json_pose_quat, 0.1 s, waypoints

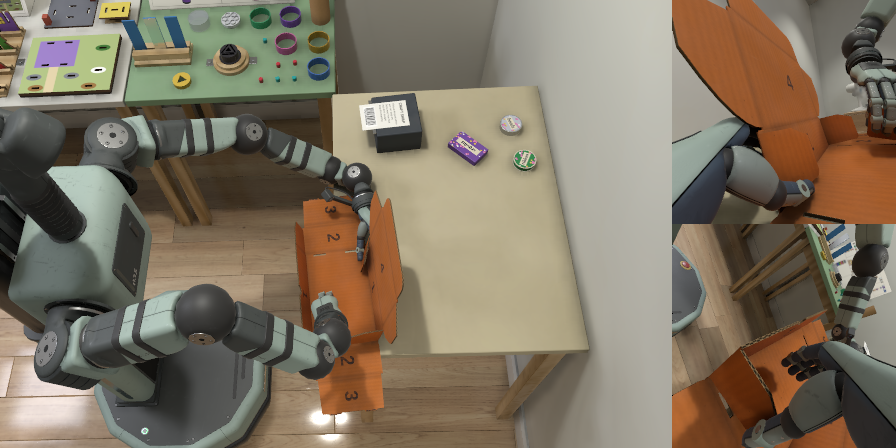R 495 -83 844, 17 2 -99, -34 94 -4, 75, tips 12 -5 104, 18 83 105, 3 83 105, -10 84 102. L 581 75 825, -20 -85 -49, -67 48 -57, 34, tips 15 -16 105, 17 -63 106, 4 -62 105, -10 -57 102. Base. Camera 576 -541 2155, -5 47 -88, 100 -1 -5
{"right": {"position": [0.495, -0.083, 0.844], "rotation": [0.086, -0.172, 0.981, -0.005], "gripper": 0.075, "thumb": [0.012, -0.005, 0.104], "index": [0.018, 0.083, 0.105], "middle": [0.003, 0.083, 0.105], "ring": [-0.010, 0.084, 0.102]}, "left": {"position": [0.581, 0.075, 0.825], "rotation": [0.262, 0.268, -0.821, 0.431], "gripper": 0.034, "thumb": [0.015, -0.016, 0.105], "index": [0.017, -0.063, 0.106], "middle": [0.004, -0.062, 0.105], "ring": [-0.010, -0.057, 0.102]}, "base": [0.000, 0.000, 0.000]}

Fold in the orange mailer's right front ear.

{"right": {"position": [0.513, -0.075, 0.829], "rotation": [0.017, 0.017, 0.997, -0.074], "thumb": [0.012, -0.004, 0.105], "index": [0.017, 0.083, 0.106], "ring": [-0.010, 0.083, 0.102]}, "left": {"position": [0.581, 0.075, 0.822], "rotation": [0.261, 0.280, -0.834, 0.398], "gripper": 0.033, "thumb": [0.013, -0.016, 0.105], "index": [0.018, -0.061, 0.105]}, "base": [0.000, 0.000, 0.001]}
